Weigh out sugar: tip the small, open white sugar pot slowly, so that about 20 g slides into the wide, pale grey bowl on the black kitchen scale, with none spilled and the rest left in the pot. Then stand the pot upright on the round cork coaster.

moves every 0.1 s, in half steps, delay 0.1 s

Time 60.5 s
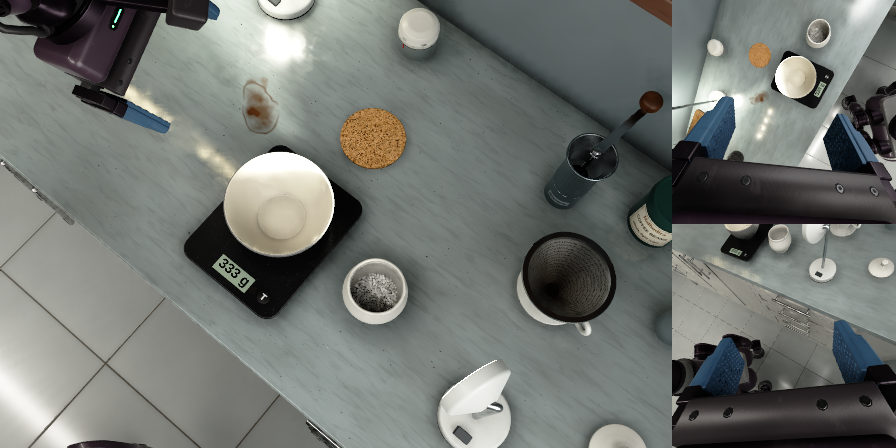C572 R512674187502561579600503495094e490705091 L466637331546588505461525412094e373644339

hold
L506512495500498500500
L518530487499494498500
L533552476496488497500
L545570468496482495500
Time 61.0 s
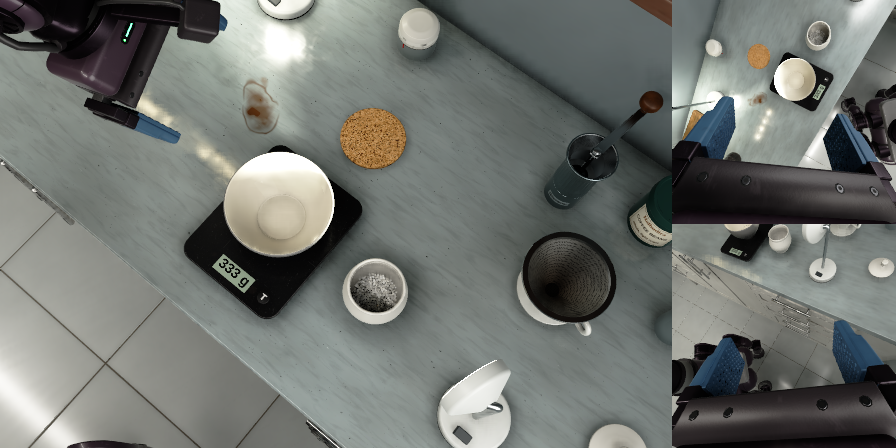C572 R512674187502561579600503495094e490705091 L469641329547588506463525410094e373643339

L551582463495480494500
L553586462495478494500
L551586463492478493500
L551586463492478493500
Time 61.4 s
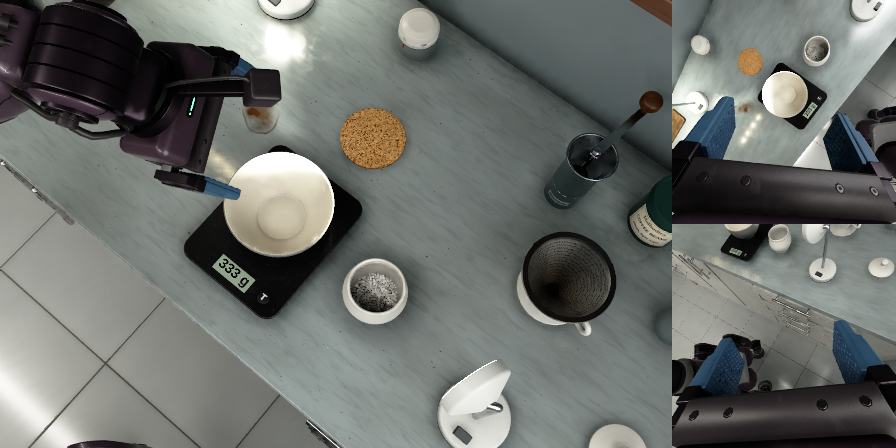C572 R512674187502561579600503495094e490705091 L479657322549587510478523405094e376643339

L550586466492476493500
L550586466495476494500
L550588466494474492500
L550588466492474493500
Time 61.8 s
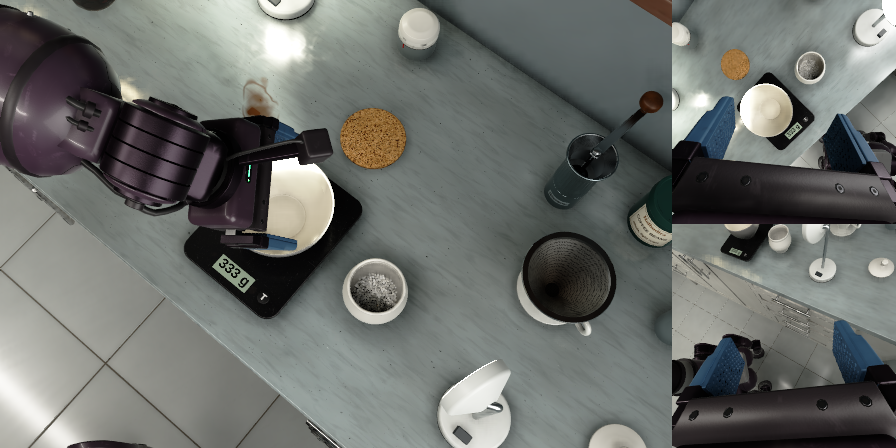C572 R512674187502561579600503495094e490705091 L489674315551585514495520402094e385644342

L547590469492472493500
L546590472491470491500
L545592473491468491500
L543590473491466491500
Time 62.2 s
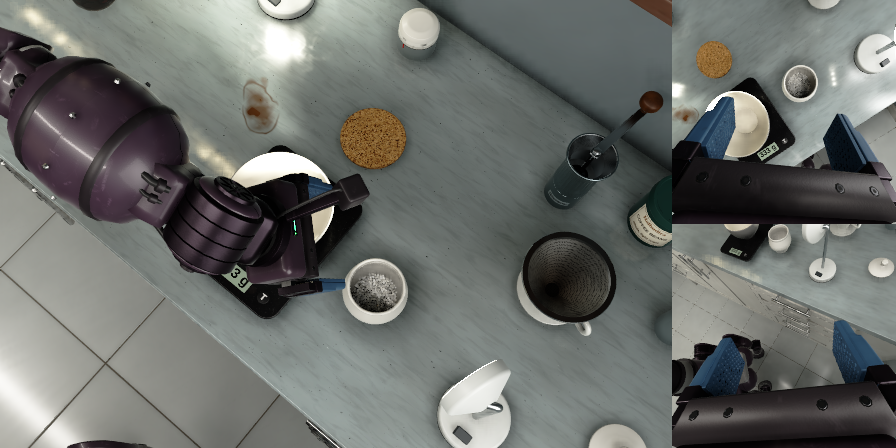C572 R512674187502561579600503495094e490705091 L498692308552583520516514402094e400651346

L540590477491466491500e581558508
L535586481490466489500e571554506
L531578486491466491500
L524576491491468491500
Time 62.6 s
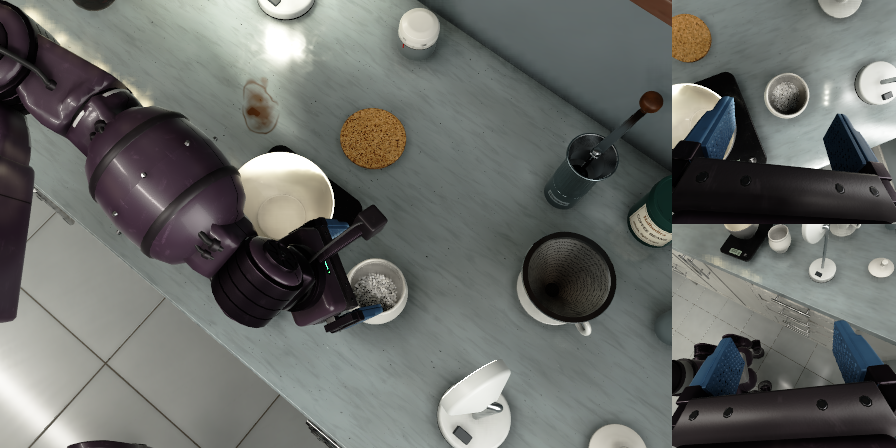C572 R512674187502561579600503495094e490705091 L506710304552581527539506408094e416663348

L520566495495474494500
L513556499496482495500
L507536501
L501518502499496498500
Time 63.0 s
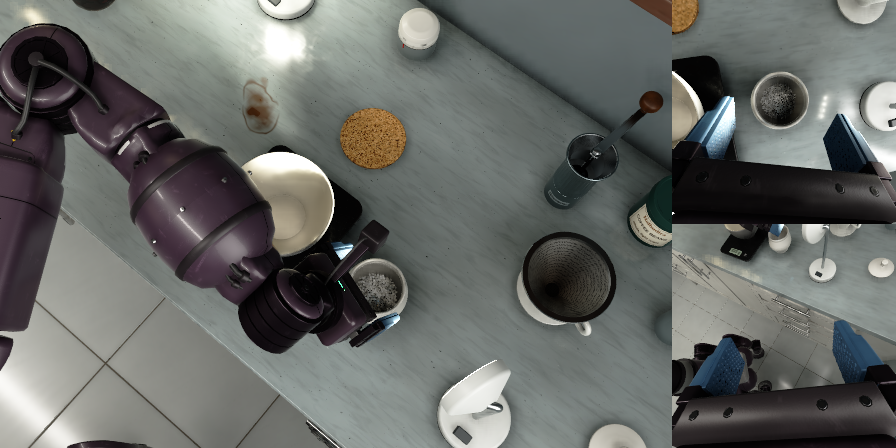C572 R512674187502561579600503495094e490705091 L510723303550580532554500416094e425673348

L500504500
hold
hold
L502520504
L503542507
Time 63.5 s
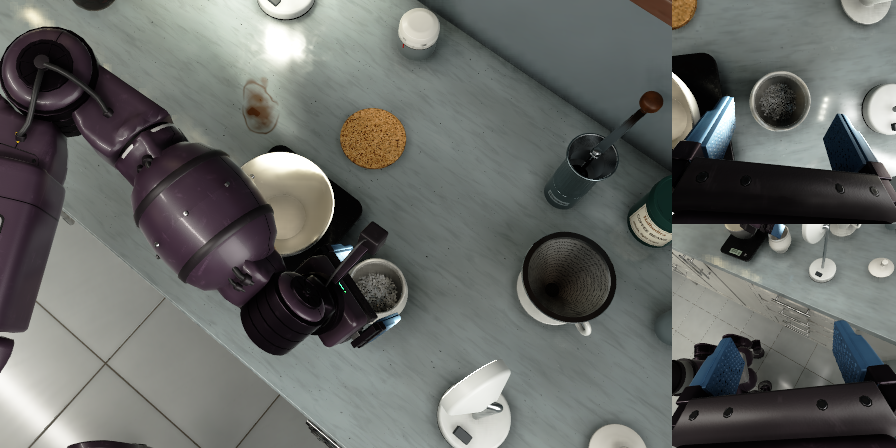C572 R512674187502561579600503495094e490705091 L510724303550580533555500416094e426674348

L509562509
L514566511
L519566513
L519558513e514528496
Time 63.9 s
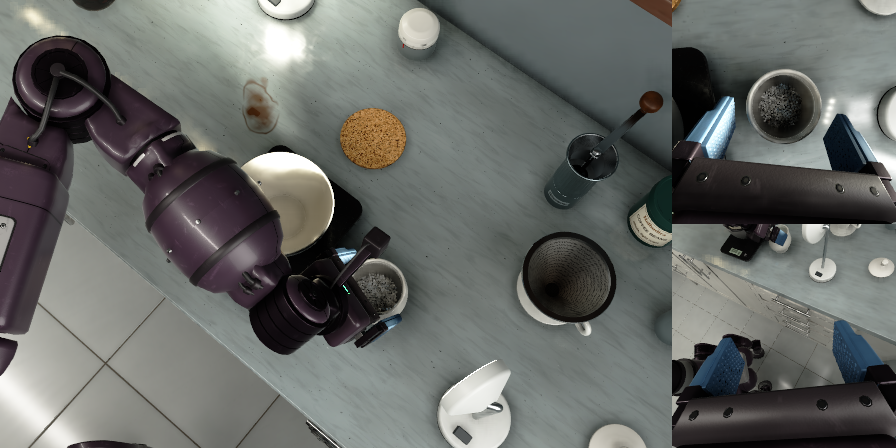C572 R512674187502561579600503495094e490705091 L512734305550580533555500416094e427680348

L516540510e510516498
L510522507
L504510503
hold
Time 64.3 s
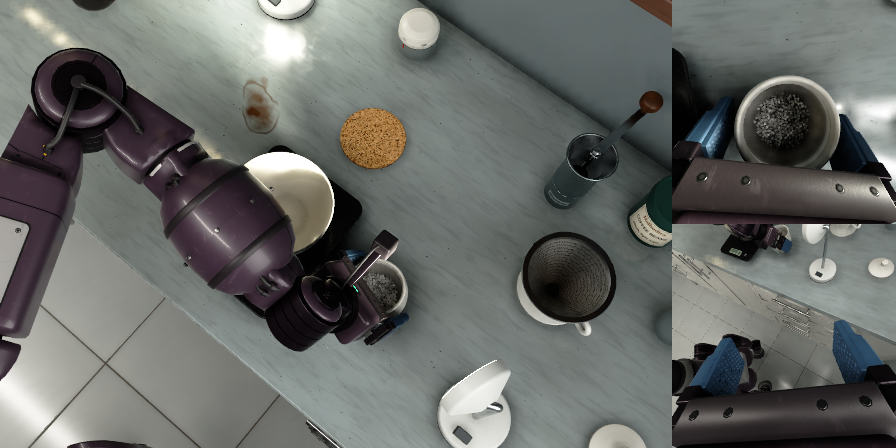C572 R512674187502561579600503495094e490705091 L515743307550580533555500416094e429684347

hold
L500500500500500500460
L500502500500500500460
L500502500500500500460
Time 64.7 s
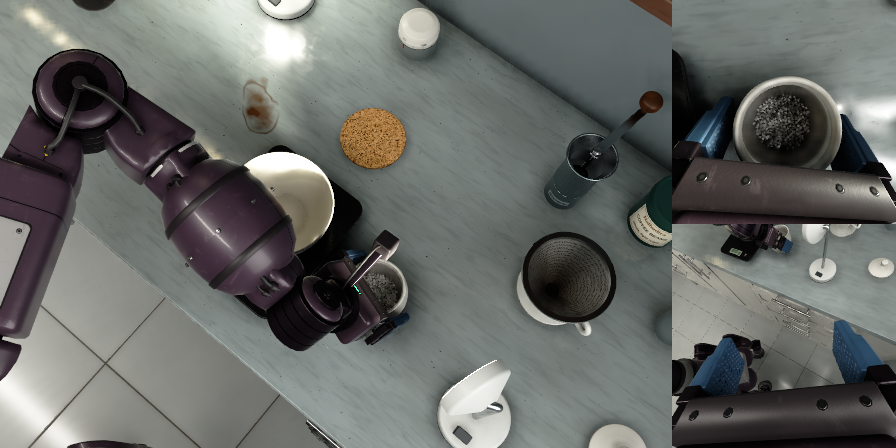C572 R512674187502561579600503495094e490705091 L515743307550580533555500416094e429684347

hold
L500498500500500500460
L500498500500500500490
L500498500500500500490
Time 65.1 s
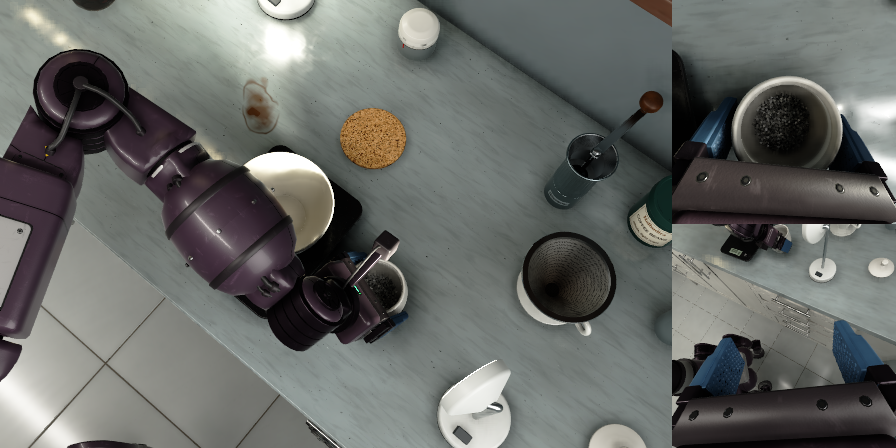C572 R512674187502561579600503495094e490705091 L515744307550580533555500416088e429684347

L500498500500500500490
hold
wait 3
L500482500
L498458501496500500500
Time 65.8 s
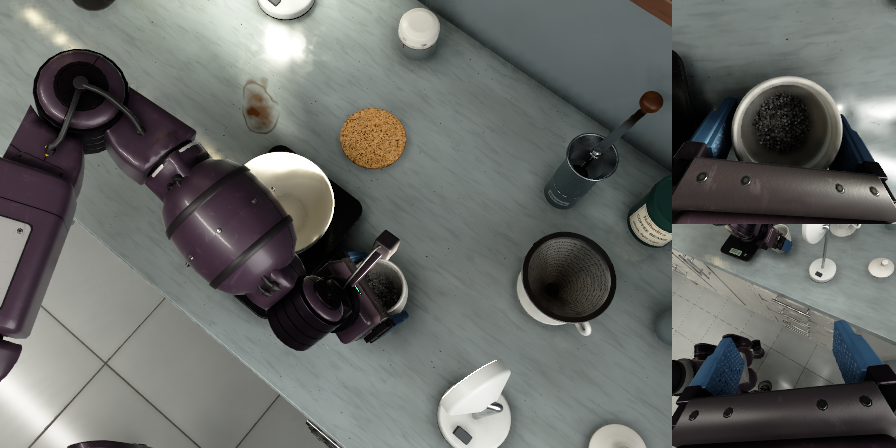C572 R512674187502561579600503495094e490705091 L515744307550580533555500416088e429684347

L496424502487500501500
L490400502479498503500
L486396504471496505500
L481410507465496505500
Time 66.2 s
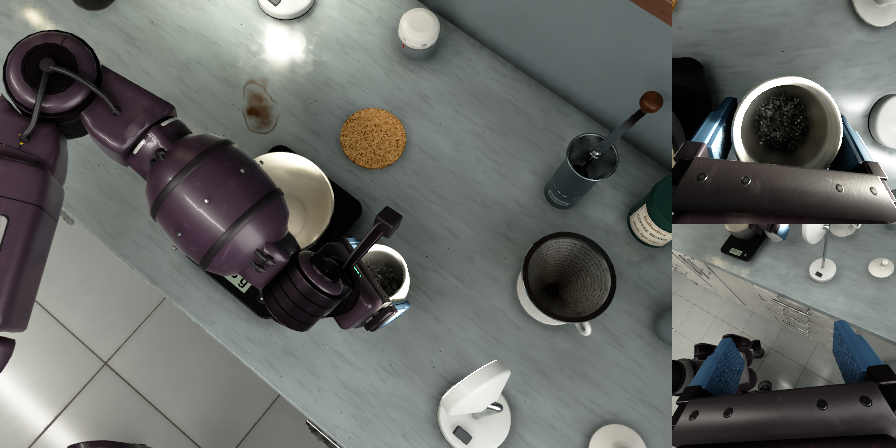C572 R512674187502561579600503495094e490705091 L514728308549584525555493417088e425677348

L476428511461496507500
L470442512460496508500
L467456513460496508500
L465464514459496506500
